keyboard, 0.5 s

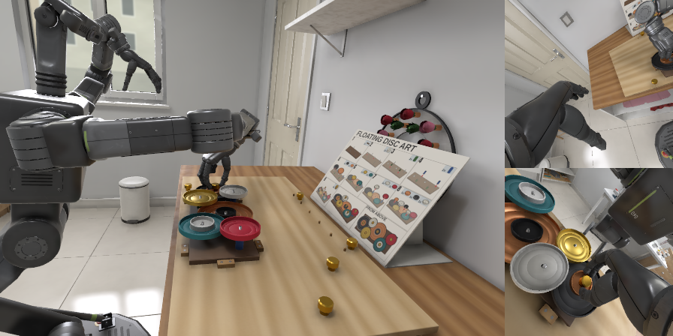R -99 297 828, -1 100 1, -86 -1 -50, 30, tips 15 24 124, 24 69 125, 6 69 125, -10 40 66, -22 39 60. L -413 24 1062, 0 100 0, -89 0 -46, 96, tips 15 12 123, 21 -106 124, 4 -106 125, -13 -107 122, -28 -104 102. Base. Camera 372, 2 27 96, 100 -7 0

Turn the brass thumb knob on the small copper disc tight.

R> f2 q40
